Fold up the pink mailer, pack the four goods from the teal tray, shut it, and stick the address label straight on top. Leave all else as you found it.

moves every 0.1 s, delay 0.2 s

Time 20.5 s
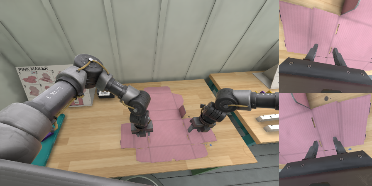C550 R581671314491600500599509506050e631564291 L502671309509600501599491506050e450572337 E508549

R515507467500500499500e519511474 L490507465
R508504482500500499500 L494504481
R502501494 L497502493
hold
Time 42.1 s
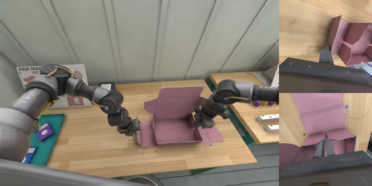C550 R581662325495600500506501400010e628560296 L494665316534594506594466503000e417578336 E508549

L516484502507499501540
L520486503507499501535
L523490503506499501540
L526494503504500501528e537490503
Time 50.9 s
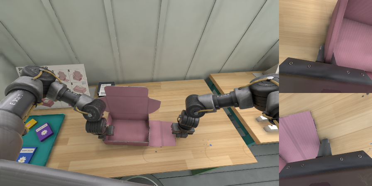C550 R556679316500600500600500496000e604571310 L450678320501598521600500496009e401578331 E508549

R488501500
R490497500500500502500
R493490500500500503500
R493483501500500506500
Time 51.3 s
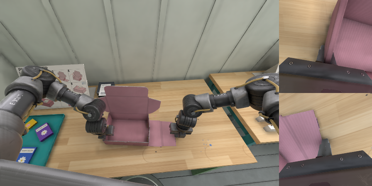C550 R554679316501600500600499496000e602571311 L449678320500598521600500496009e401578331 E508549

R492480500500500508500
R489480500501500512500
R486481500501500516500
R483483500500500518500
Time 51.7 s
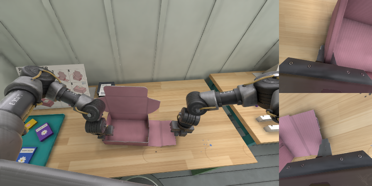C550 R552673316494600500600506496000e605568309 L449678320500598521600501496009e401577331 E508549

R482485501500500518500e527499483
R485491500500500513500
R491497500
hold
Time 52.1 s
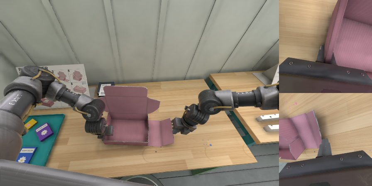C550 R547665316471596501596529496000e618566302 L449677320500598521600501496009e400577331 E508549

hold
hold
R489499500501500507500
R483495500502500511500
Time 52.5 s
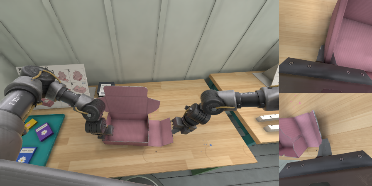C550 R547665316470595501595530496000e619566302 L449677320500598521600501496009e401577331 E508549

R485497500502500509500
R492501500
hold
R498504500499500501500
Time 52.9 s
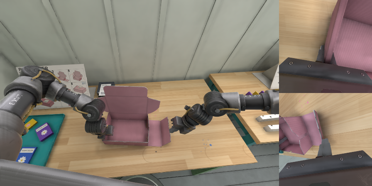C550 R543662317460592504592540497000e622568299 L449677320500598521600501496009e401577331 E508549

hold
hold
hold
R509504499499500495500
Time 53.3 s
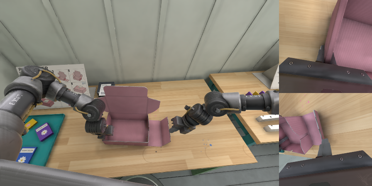C550 R543662317459591503591541497000e622568299 L449677320500598521600501496009e401577331 E508549

R520505499498500490500
R525510499498500487500
R524516499499500486500
R521522499499500485500
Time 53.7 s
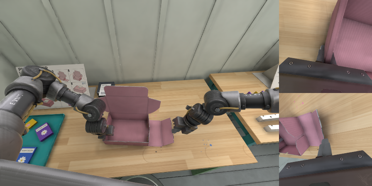C550 R548664316467594502594533496000e621566299 L450677320501598521600500496009e401577331 E508549

R516524499500500485500
R509523500500500486500e470506518
R503520500500500487500e468506518
R498512501500500491500
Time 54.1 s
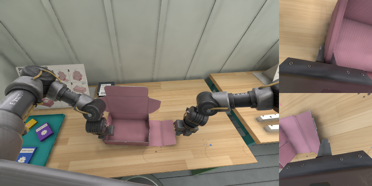C550 R555674316489599500599511496000e612568306 L450677320501598521600500496009e401577331 E508549

R495505499
R494496499500500501500
R494489500500500505500
R491484500500500511500
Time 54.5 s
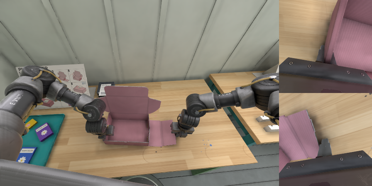C550 R554677316496600500600504496000e605570309 L450678320501598521600500496009e401578331 E508549

R488482500500500515500
R485482500501500517500
R483483501501500516500
R481486501501500513500
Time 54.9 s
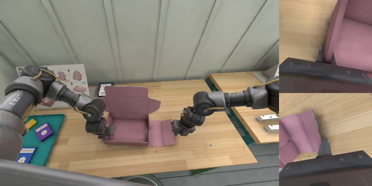C550 R550671316481598500598519496000e612568306 L450678320501598521600500496009e401577331 E508549

R479490501502501508500
R478496501503501504500
R478501501504501501500
R486502500
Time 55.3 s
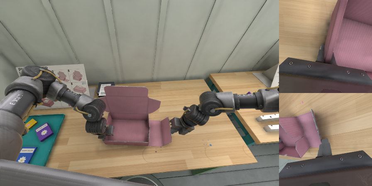C550 R541665316466594504594534496000e617569302 L450677320501598521600500496009e401578331 E508549

R494501499501500500500
hold
hold
R498493500502500500522
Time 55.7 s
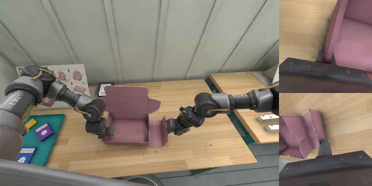C550 R538666317466594506594534496000e615570303 L450678320501598521600500495009e401578331 E508549

R495486500504500500540
R491482501505501500540e497488505
R488482501506501500540e492489507
R484484501507501500539e488491509
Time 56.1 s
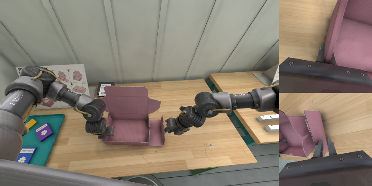C550 R537662317466594510594534497023e615569303 L450678320501598521600500495009e401578331 E508549

R480487501507501499540
R477491501505501499533
R473496502503501500500
R468501502
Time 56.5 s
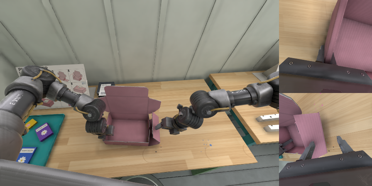C550 R530656317467593519594534499081e610565307 L450677320501598521600500495009e401577331 E508549

R465506501
R465511501500500498500
R467514501500500497496
R476516500500500493500
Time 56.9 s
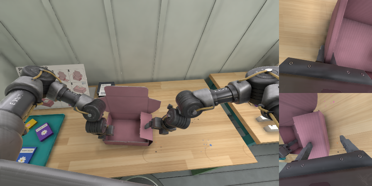C550 R514657318468592521594533498093e593568315 L450677320501598521600500495009e401578331 E508549

R485515499500501488490
R493513499500501485500e443494509
R498511499500501483492e446492507
R501511500500502483500e450496503
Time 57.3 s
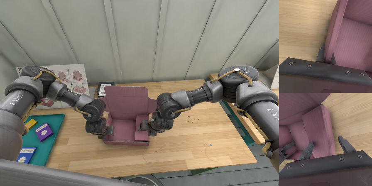C550 R507663318481596521598520497082e573569319 L450677320501598521600500495009e401578331 E508549

R502512500500502485490e457500500
R503515500500501491500
R504518499500500496492
R505520499
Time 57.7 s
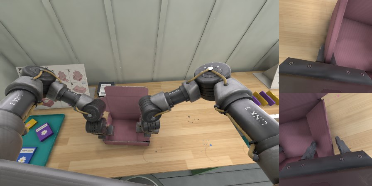C550 R508668318500598521600501495064e557569320 L450678320501598521600500496009e402578331 E508549

R505520500
R504515500
R503509499500500500480
R503504499
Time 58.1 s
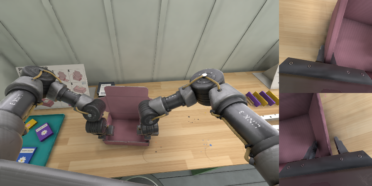C550 R509675318501598521600500495056e557573319 L450678320501598521600500496009e401578331 E508549

R505500500500500500460
R506498500500500500463
R504496500
R500496500
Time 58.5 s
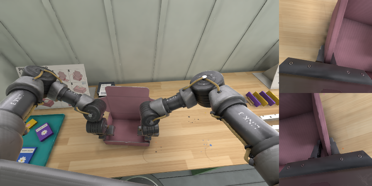C550 R510677318501598520600500495019e558575318 L450677320501598521600500495009e402578331 E508549

R499497500
hold
hold
hold
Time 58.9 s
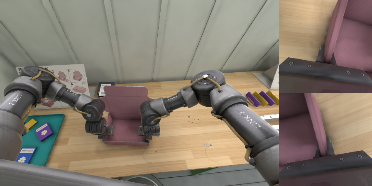C550 R511676318502598520600499495009e559575318 L450677320501598521600499495009e401577331 E508549

R499498500
hold
R499500500500499501508
R499504500
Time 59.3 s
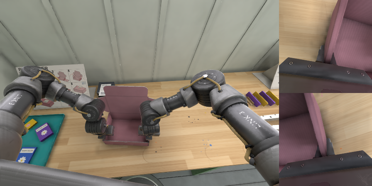C550 R511676318502598520600499495009e558574318 L450677320502598521600499495009e400577331 E508549

R500506499502500501500
R501507499505500501500
R501507499508500500500
R501508499510500499500
